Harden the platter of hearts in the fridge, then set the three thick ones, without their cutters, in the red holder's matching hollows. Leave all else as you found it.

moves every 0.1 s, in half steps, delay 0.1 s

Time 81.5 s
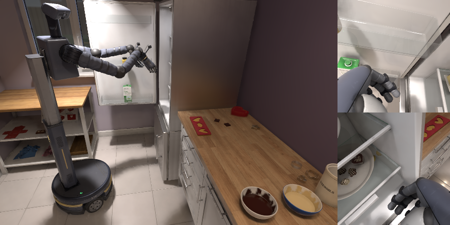C527 R470617691526570566564539433064t516488623i521568625m504568625r488550619l475551605e409604609 L440618734571570503542461418064t516512623i521432626m504433625r488450618l475450606e338588697

R501552501e499546499 L503552500e499546499
R500550500e499546499 L500550500e499546499
R499544499e500542500 L497544500e500544500
R499540499e500542500 L499540499e500542500
R500540500e500542500 L500540500e500542500
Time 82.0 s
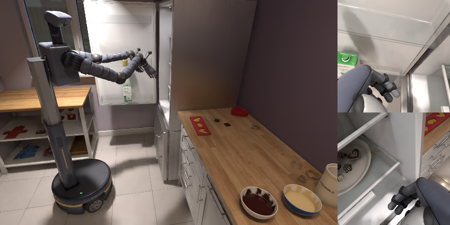C527 R470629691526570566564539433064t516488623i521568625m504568625r488550619l475551605e408614609 L440630734571571503543461418064t516512623i521432626m504433625r488450618l475450606e338598697

R500542500e500542500 L500542500e500542500
R500540500e500540500 L500540500e500540500
R500540500e500540500 L500540500e500540500
R500538500e500542500 L500538500e500542500
R500542500e500544500 L499542499e500544500
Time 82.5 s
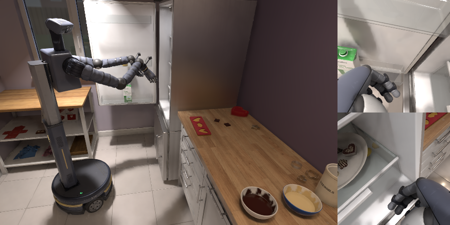C527 R470641691526570566564539433064t516488623i521568625m504568625r488550619l475551605e408625609 L440641734571571503543461418064t516512623i521432626m504433625r488450618l475450606e338609697

R500544500e500544500 L500544500e500544500
R500546500e500544500 L500546500e500544500
R500542500e500544500 L500542500e500544500
R499540499e500544500 L499540499e500544500
R499534499e501540501 L499534499e500540500
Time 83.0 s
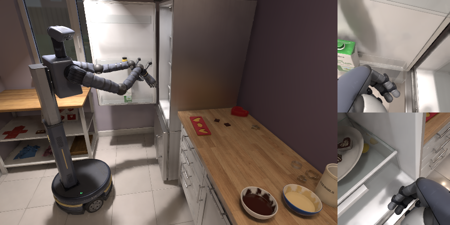C527 R471652691526570566564539433064t516488623i521568625m504568625r488550619l475551605e408637609 L440653734571571503543461418064t516512623i521432626m504433625r488450618l475450606e338621697

R500526500e501532501 L500526500e500532503
R500512500 L499512501e500518503
L499504501
hold
hold
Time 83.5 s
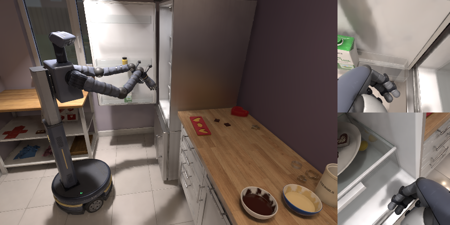C527 R471658691526570566564539433064t516488623i521568625m504568625r488550619l475551605e409644609 L440658734571570503543461418064t516512623i521432626m504433625r488450618l475450606e338627698

hold
R500502497 Lt499498501i500497500m500497501r500497501l499496501
R499502484499502499500 L492500497503500497500t499487501i500485499m500484500r499467503l497465503
R496500467499504496500 L482500493506500494500t500484501i500485500m500485500
R496500443497504494500 L468502489510500493500
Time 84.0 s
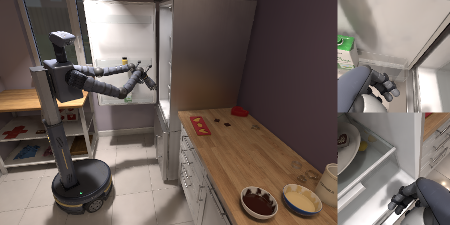C527 R470658690527570566563539433064t516488623i521568625m504568625r488550619l475551605e409644608 L440658733571570504542461418065t515508624i521428626m504428626r488442620l473441609e338628698

R496500421496506493500 L456500486513500490500t500489500
R495502405496508490500 L447500482516502488500t500496501i500502500m500501500
R494502398496508490500 L440500478520502486500t500487500i499508499m500504499
R494500395496510490500e509530414 L431500475522502485500t500496500i500501500m500501500e424550534
R494500395496510490500 L428496472522502482500t500488499i500503500m500501500e424542531
